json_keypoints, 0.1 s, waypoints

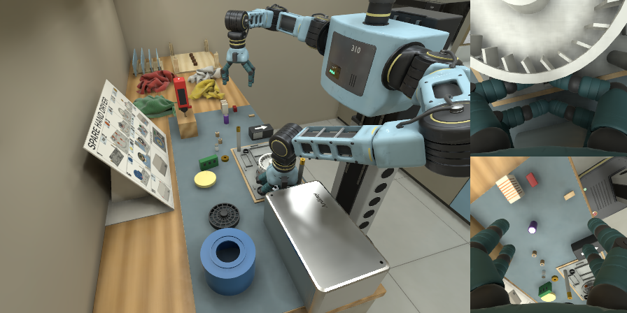R 375 -307 1044, 0 0 -100, -86 51 0, 90, tips 18 -53 131, 19 53 131, -19 53 131, -19 -53 131. L 400 182 876, -4 -15 -99, -96 29 -1, 10, tips 19 7 109, 19 -19 109, -19 -6 108, -19 6 108. Base. Camera 655 659 1440, -20 -76 -62, -96 28 -3
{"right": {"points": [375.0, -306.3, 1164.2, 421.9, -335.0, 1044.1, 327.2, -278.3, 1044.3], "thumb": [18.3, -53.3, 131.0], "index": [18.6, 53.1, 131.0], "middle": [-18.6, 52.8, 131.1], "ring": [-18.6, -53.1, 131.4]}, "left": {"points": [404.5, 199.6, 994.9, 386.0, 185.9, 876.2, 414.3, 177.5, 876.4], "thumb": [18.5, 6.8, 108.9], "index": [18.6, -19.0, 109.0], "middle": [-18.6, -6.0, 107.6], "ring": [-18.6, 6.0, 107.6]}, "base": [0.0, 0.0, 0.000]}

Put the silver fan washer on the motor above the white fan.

{"right": {"points": [374.4, -307.1, 1163.6, 422.5, -335.7, 1043.8, 327.0, -278.4, 1043.5], "thumb": [18.2, -54.0, 130.9], "index": [18.6, 53.9, 131.0], "middle": [-18.6, 52.7, 131.1], "ring": [-18.6, -53.6, 131.4]}, "left": {"points": [405.0, 198.4, 1005.0, 390.5, 184.5, 886.3, 409.8, 178.9, 886.3], "thumb": [18.5, 2.6, 106.0], "index": [18.6, -11.8, 105.3], "middle": [-18.6, -2.4, 104.9], "ring": [-18.6, 2.4, 104.9]}, "base": [0.3, -0.8, -0.001]}
